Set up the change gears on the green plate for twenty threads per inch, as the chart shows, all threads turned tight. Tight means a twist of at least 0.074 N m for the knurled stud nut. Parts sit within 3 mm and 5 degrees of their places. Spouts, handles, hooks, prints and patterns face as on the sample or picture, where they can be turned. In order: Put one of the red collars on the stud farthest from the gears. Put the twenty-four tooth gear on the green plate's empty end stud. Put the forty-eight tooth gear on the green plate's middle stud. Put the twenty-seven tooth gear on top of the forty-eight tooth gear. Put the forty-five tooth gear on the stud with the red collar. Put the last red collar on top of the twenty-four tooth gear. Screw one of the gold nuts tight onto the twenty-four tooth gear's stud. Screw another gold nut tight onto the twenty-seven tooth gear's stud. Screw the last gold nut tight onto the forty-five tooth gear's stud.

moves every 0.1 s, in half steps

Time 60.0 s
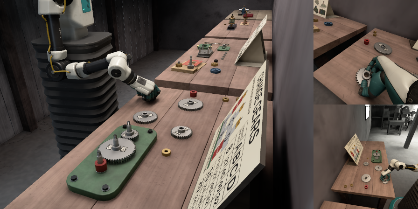C526 R485625518509590543598500479017t517523606i517567607m506543574r490540566l479540559e382592527

Rt500503500i500501500
Rt500504500
Rt500504500
Ri501495499
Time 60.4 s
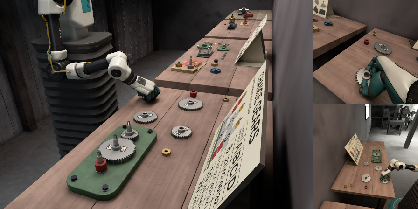C526 R485625518509590543598500479014t518526606i517568607m506544574r490540566l479540559e382592527

Rt501511496i502486495m500500498r500500497l500500498
Rt502519492i504480490m500500497
Rt501519491m500500497r500500497l500500497
Rt501520491i501481489m500500497r500500497
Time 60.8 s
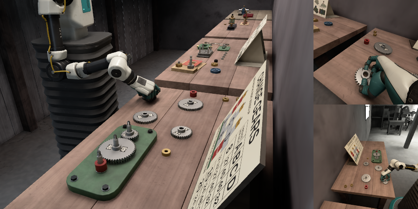C526 R485625518509590543598500479011t518528605i528564608m506544571r490540563l479540557e382592527

R502490500t501520491i493481488m500500497r500500497l501501498
R502478500t504521491i494479488m500500497r500500497l501501498
R500458490500504500500t506522489i501478486m500500497r500500497l501501498
R497436476500512498500
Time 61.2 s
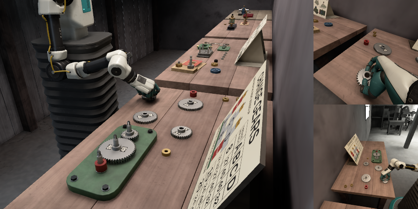C526 R485622517509590543598501479011t517528607i519565609m506544568r490540560l479541555e382592526

R491426451498522498500m500500497r500501497l500500498
R485436430498532500500
R481454414500540500500i505478486m500500497l500500498
R480470410500542500500
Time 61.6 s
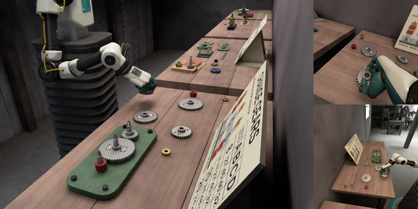C526 R483611504517590540592500460011t519528607i517565608m507544565r491541557l479541552e377589514

R482476410500542500500m500501498r499501499l500501499
R483478412500542500500
R483480412500542500500
R482480410498542500500r500502499
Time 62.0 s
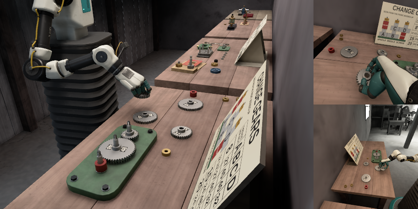C526 R480608486528590534577501436012t519528607i517565609m506545563r490542556l478542551e370582500

R483480412498542500500
R483480412498542500500
R482480410500542500500
R482480410500542500500
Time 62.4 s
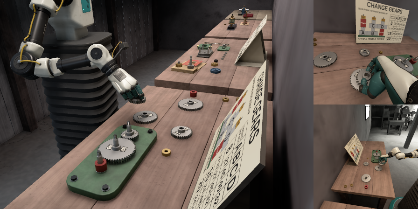C526 R477605468536590525556500417012t519528607i517565609m506545563r490543556l478542551e366574488

R483480412500542500500
R483480412498542500500
R483478412498542500500
R483480412498542500500
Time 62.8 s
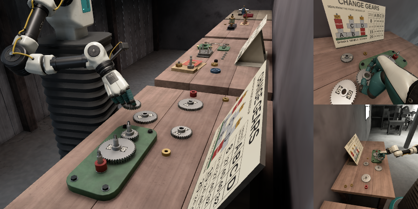C526 R474602450542590514531500405012t519528607i517565609m506545563r490543556l478542551e366565479

R483480412500542500500
R483480412500542500500
R482478410498542500500
R483478412498542500500
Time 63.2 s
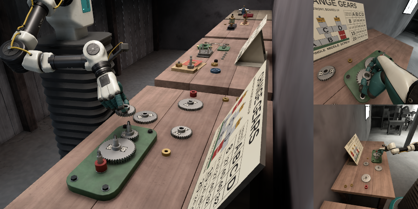C526 R470599431544590502503500400012t519528607i517565609m506545563r490543556l478542551e369561474

R483480414500542500500
R483482414500542500500
R484490418500540502500t500523487l500500499
R485500423498536502500
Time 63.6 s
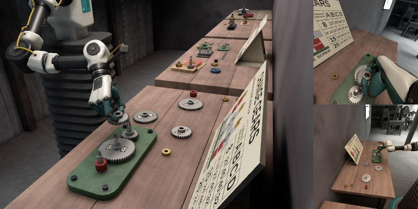C526 R467596413543590490476501403012t519528607i517565609m506545563r490543556l478542551e377562473

R489512441498528502500
R493522467498518500500
R495518487
R498508498
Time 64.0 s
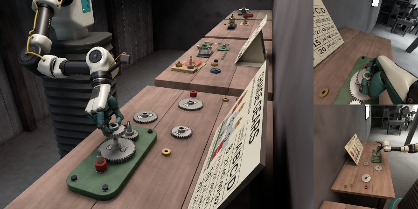C526 R466601404540590484462500407012t518528607i517565609m506545563r490544556l478542551e385565475

hold
hold
hold
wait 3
R497492505
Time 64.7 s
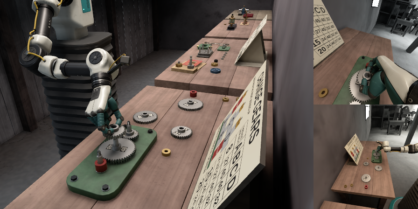C526 R466601404540590484463500407012t518528607i517565609m506545563r490544556l478542551e385566476

hold
hold
R498492502
hold
hold
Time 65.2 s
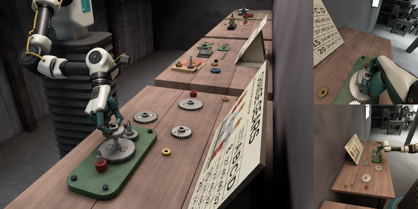C526 R466601404540590483463500407012t518528607i517565609m506545563r490544556l478542551e384565475

R500502502
R500510500
R500518502
R500518502
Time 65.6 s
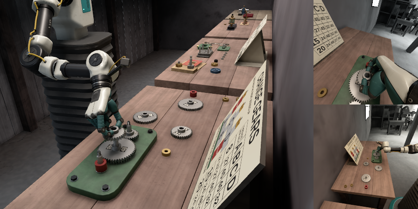C526 R466603404540590484463500407012t518528607i517565609m506545563r490544556l478542551e385567477

R498520502
R498520502
R498520502
R497524505
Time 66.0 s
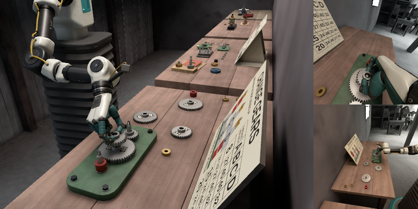C526 R466607404541590483463500407012t518528607i517565609m506545563r490544556l478542551e387569479

R497520505
R497512503
R497504503
hold
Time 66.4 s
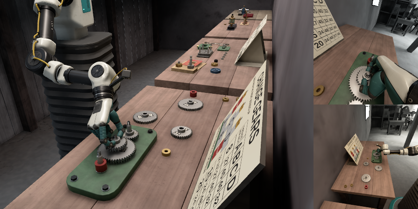C526 R466612404540590483463500407012t518528607i517565608m506545563r490544556l478542551e387570480

hold
R498498502t501518492i504483490
R498496502t500506497i501493497
Rt500499500i499501500
